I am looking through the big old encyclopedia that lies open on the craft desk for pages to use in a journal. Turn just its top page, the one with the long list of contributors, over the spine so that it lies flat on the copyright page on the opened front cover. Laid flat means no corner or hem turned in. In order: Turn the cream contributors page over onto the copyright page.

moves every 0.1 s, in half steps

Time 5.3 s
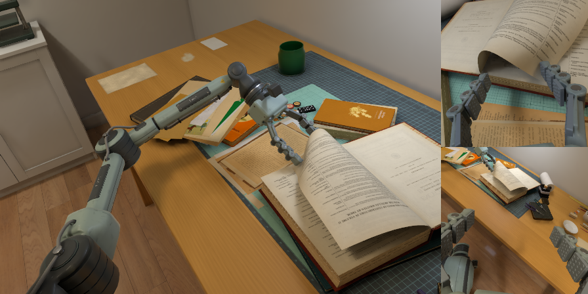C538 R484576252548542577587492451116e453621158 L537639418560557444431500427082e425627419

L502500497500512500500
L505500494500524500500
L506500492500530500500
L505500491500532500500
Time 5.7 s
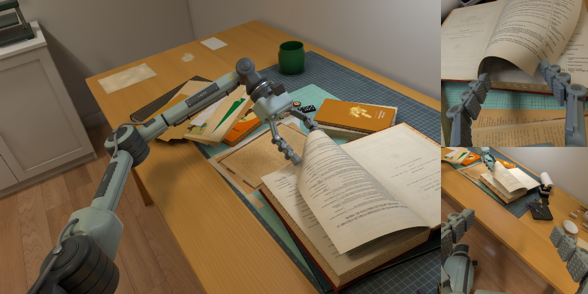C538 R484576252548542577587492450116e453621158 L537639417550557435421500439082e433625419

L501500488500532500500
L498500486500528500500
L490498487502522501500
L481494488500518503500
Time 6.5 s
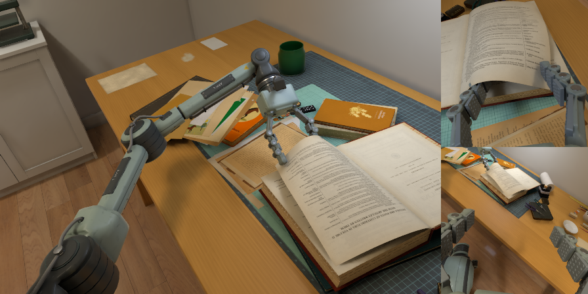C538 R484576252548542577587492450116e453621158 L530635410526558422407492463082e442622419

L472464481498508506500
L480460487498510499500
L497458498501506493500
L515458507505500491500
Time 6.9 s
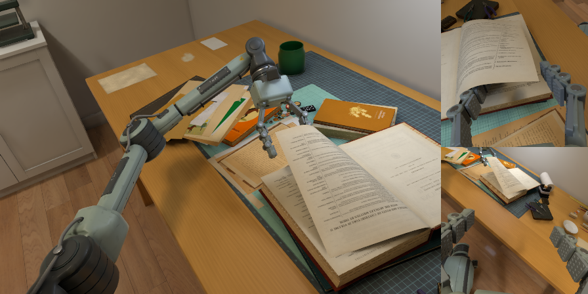C538 R484576252548542577587492451116e453621158 L526627408522557421406492468082e442621419

L537460508505492491500
L555464508505484491500
L570472512507476495500
L577478515507470498500
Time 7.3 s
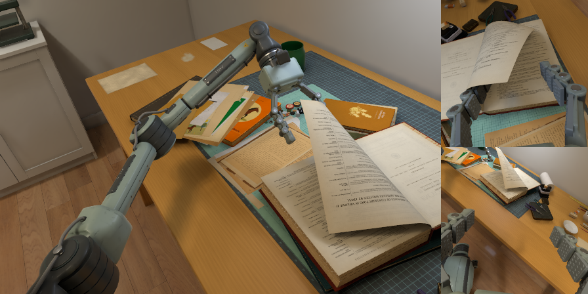C538 R484576252548542577587492450116e453621158 L538619410534559427410498457082e450619418

L580488517506466499500
L582498519504464501500
L582512521504464501500
L580524525504464501500
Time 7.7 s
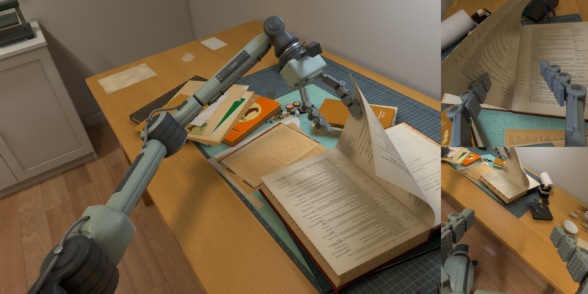C538 R484576252548542577586492450116e453621158 L556618414550562440423500436082e457617416

L573532530503466502500
L562536531502472501500
L537526521503482500500
hold
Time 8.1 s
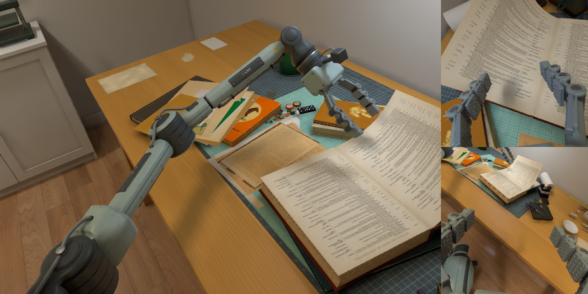C538 R484576252548542577586492450116e453621158 L569624419560564451437500422082e460617415

hold
hold
L500502503500500500523
L503502515502496501500
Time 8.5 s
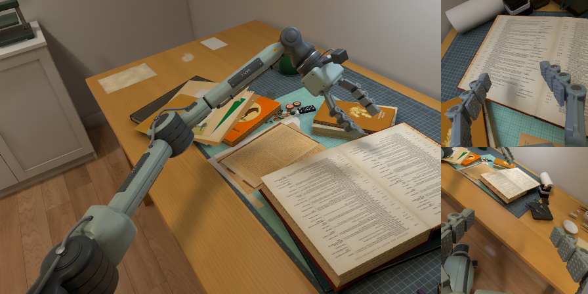C538 R484576252548542577587492450116e453621158 L568624420560564452438500422082e460617415

L505500527502494504534
L492482529505496509500
L479460530509498512500
L475442526511498511500
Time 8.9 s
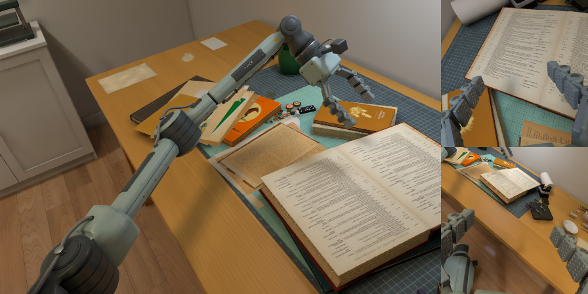C538 R484576252548542577587492450116e453621158 L567620426558569457440500420107e466615413

L476436521510500513500e540460475
L479444514509500512500
L484458508507500508500
L492482504
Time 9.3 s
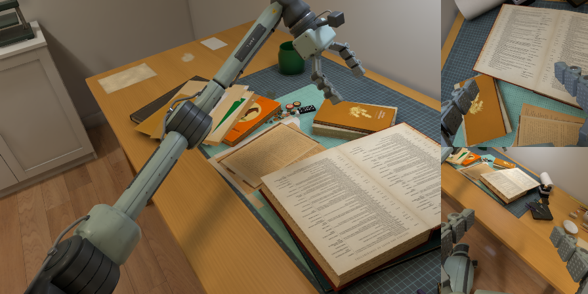C538 R484576252548542577587492450116e453621158 L562608430552576461440500420116e473607409

hold
L500500500
hold
hold
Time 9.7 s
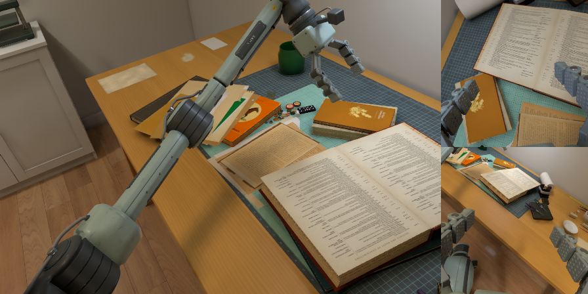C538 R484576252548542577587492450116e453621158 L562608430552576461440500420116e473606409

hold
hold
hold
hold
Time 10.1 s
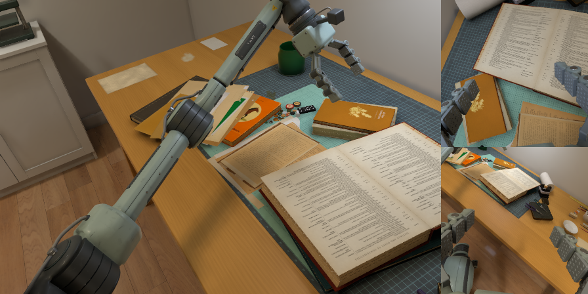C538 R484576252548542577587492450116e453621158 L562608430552576461440500420116e473606409

hold
hold
hold
hold
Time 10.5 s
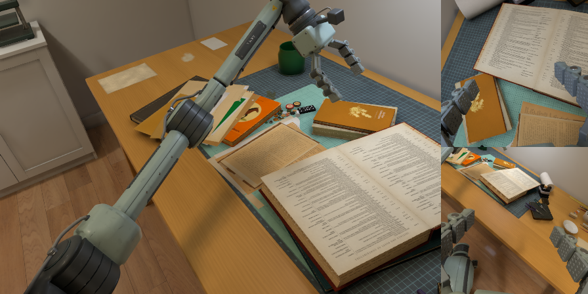C538 R484576252548542577587492450116e453621158 L562608430552576461440500420116e473606409

done
